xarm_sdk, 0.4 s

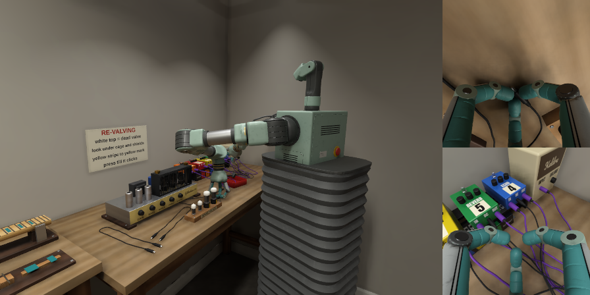R 701 -108 132, 78 -31 -54, -58 -67 -46, 20, tips 0 -18 132, 16 9 132, -15 9 133. L 390 222 0, -15 6 -99, -94 -31 12, 8, tips 0 13 132, 9 -7 131, -8 -7 131. Base. Camera -562 928 482, 79 -59 -17, -60 -80 1
right.set_servo_cartesian([701.3, -107.5, 132.4, -139.3, -45.1, -72.4])
right.set_gripper_position(121)
right.move_thumb(0.0, -18.3, 132.4)
right.move_index(15.8, 9.4, 132.1)
right.move_middle(-15.5, 8.8, 132.7)
left.set_servo_cartesian([390.2, 222.0, 0.3, 173.0, 5.9, -72.7])
left.set_gripper_position(45)
left.move_thumb(0.0, 13.0, 132.2)
left.move_index(9.3, -7.0, 131.1)
left.move_middle(-7.7, -7.2, 130.9)
base.move(0.0, 0.0, 0.0)

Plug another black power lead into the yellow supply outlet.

right.set_servo_cartesian([701.2, -107.1, 132.6, -139.3, -45.1, -72.4])
right.move_index(15.2, 9.4, 132.0)
right.move_middle(-15.4, 8.6, 132.7)
left.set_servo_cartesian([404.9, 170.5, 0.1, 173.0, 5.9, -78.6])
left.set_gripper_position(0)
left.move_thumb(0.0, 7.0, 128.8)
left.move_index(6.4, -1.0, 127.2)
left.move_middle(-7.7, -0.2, 128.9)
